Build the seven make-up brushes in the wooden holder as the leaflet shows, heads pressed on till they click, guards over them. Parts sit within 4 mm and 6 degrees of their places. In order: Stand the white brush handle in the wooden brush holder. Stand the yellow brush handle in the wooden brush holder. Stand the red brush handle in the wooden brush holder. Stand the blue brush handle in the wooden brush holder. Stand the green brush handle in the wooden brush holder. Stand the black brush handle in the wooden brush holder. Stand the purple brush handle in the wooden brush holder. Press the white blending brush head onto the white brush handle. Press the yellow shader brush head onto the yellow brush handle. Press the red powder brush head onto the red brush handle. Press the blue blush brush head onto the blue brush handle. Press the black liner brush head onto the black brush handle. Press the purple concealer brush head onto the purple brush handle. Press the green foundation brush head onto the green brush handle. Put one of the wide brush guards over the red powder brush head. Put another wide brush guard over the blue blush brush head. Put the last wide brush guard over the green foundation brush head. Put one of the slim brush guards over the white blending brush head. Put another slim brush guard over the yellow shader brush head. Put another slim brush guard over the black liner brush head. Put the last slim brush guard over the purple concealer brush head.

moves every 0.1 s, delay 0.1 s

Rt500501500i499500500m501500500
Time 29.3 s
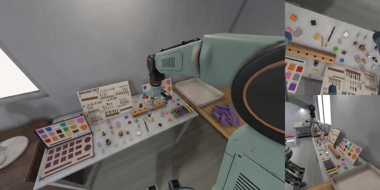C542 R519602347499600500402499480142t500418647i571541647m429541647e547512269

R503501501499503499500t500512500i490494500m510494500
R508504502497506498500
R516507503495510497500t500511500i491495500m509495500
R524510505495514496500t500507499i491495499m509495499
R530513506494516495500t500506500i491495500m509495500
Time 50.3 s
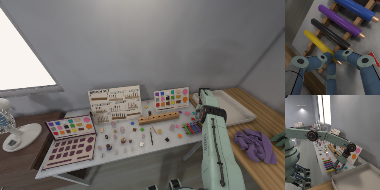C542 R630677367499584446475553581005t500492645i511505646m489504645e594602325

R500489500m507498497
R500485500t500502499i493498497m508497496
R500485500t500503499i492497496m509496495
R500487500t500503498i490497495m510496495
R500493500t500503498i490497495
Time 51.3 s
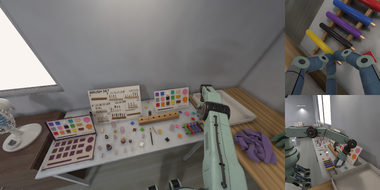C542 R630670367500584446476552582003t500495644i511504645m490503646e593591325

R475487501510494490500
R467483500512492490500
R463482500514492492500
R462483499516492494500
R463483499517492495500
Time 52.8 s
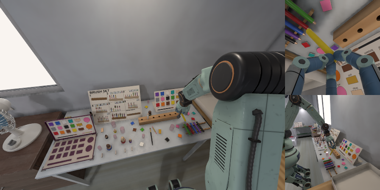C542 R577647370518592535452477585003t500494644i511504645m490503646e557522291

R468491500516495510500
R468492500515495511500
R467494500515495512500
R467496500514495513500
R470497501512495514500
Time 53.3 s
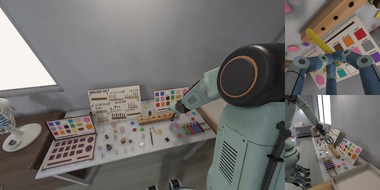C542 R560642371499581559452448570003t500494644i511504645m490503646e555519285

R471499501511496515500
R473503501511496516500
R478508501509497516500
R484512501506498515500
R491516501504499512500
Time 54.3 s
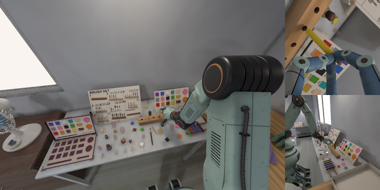C542 R542647372468557576474418551003t500494644i511504645m490503646e557528298

R500506501501500500500
R501511502502500499500
R501510503
R501507503
R500505504
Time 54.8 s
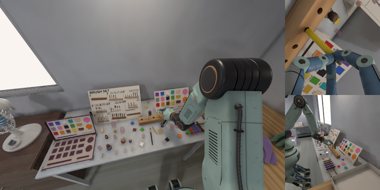C542 R542650373468556577474417550003t500494644i511504645m490503646e557531302

R500505504
R500506502
R500508499
R500513499
R500517499
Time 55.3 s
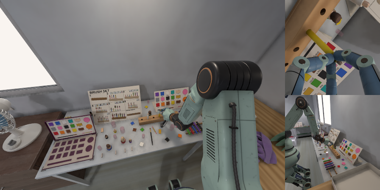C542 R543654374468556577474417549002t500495643i511504645m490503646e558535306

R500517500
R500513500
R500507500
R500502500
hold
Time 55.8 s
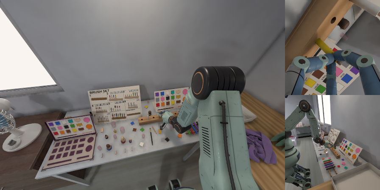C542 R543661374468556577473417550002t500495643i511504645m490503646e558540311

hold
Rt500501500i495498498m505498498
Rt500501500i499500500m501500500
Rt500498500i502501500m498501500
Rt500496500i504502500m496502500
hold
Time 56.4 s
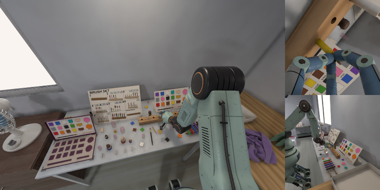C542 R543661374468556577473417550006t500493644i512505645m488504646e558540311

Rt500495501i502502500m497502500
Rt500494502i501502501m499503501
Rt500494502i500502501
R502496496500500499500m500503501
R504490491499500498500t500497501
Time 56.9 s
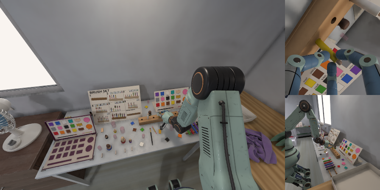C542 R543660373469556577473417549016t500485646i515508646m486507647e558539310

R508487489496500495500i500501500
R512489491492501490500
R515493493489502487500t500500501
R518495495488502486500
R520496496487503487500t500501500
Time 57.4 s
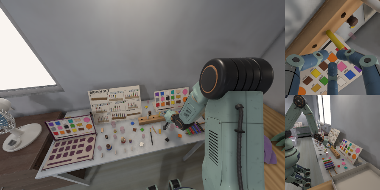C542 R550656369481571568460432561017t500483647i515508646m486508647e557528299

R522497496487504488500
R523498497486504488500
R523500497486505489500
R523500497485505490500
R524501498485505490500
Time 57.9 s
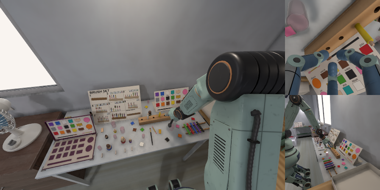C542 R563656366502588547454459579017t500484647i515508646m486508647e556524294

R525501499485505491500
R525501499484506493500
R524502499484506494500
R523503500483506495500
R523504500483507495500
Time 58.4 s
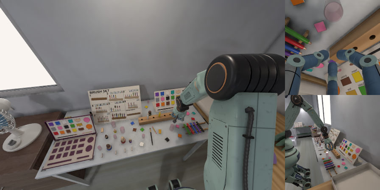C542 R575657364516596522459486590017t500484647i515508646m486508647e557527297

R522505499484507496500
R522506499484507497500
R521506499483507498500
R521507500483507499500
R521508500484507500500
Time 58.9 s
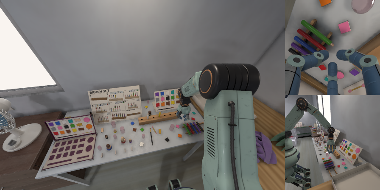C542 R587660363521597488471518594017t500484647i515508646m486508647e561536307

R519509499484507500500
R518511499483507501500
R516513500484507502500
R513514501485506503500
R509514500488504503500
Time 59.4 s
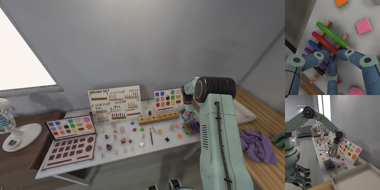C542 R597666361514588455482547586017t500484647i515508646m486508647e571559322

R504514500493502502500
R501510500496501501500
R500505499
R501501500
hold
